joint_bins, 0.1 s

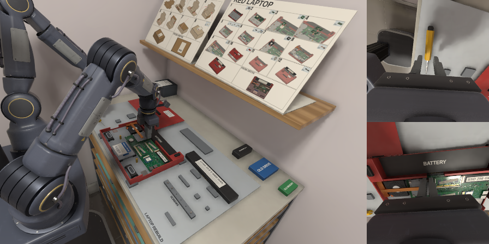R joints -30 51 -1 87 -21 54 43, 473 25 46, 0 0 -100, 1 -100 0, 5. L joints -1 12 -17 127 -25 40 103, 327 298 55, 0 0 -100, 99 14 0, 29. Torso joints 458. Base. Camera 134 -632 620, 53 64 -55, 81 -58 10

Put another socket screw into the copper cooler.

128 128 128 128 128 128 128 47 128 128 128 128 128 128 128 67 128 128 128 128
